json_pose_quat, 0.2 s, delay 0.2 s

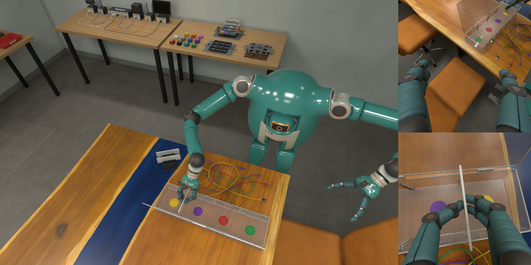R 604 -351 839, 54 -12 -83, -8 -99 9, 0, tips 0 -8 144, 12 7 146, -12 8 146. L 467 310 1036, 46 -54 -70, -77 -64 -1, 126, tips 0 75 145, 12 -74 147, -12 -74 147. Base. Camera 1100 -19 2017, -60 -28 -75, -37 93 -4
{"right": {"position": [0.604, -0.351, 0.839], "rotation": [0.054, 0.957, -0.025, 0.284], "gripper": 0.000, "thumb": [0.000, -0.008, 0.144], "index": [0.012, 0.007, 0.146], "middle": [-0.012, 0.008, 0.146]}, "left": {"position": [0.467, 0.310, 1.036], "rotation": [0.158, 0.836, -0.393, 0.350], "gripper": 0.126, "thumb": [0.000, 0.075, 0.145], "index": [0.012, -0.074, 0.147], "middle": [-0.012, -0.074, 0.147]}, "base": [0.000, 0.000, 0.000]}

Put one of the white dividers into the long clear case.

{"right": {"position": [0.605, -0.350, 0.828], "rotation": [0.053, 0.957, -0.025, 0.283], "thumb": [0.000, 0.011, 0.134], "index": [0.012, -0.010, 0.137], "middle": [-0.012, -0.008, 0.138]}, "left": {"position": [0.467, 0.309, 1.036]}}
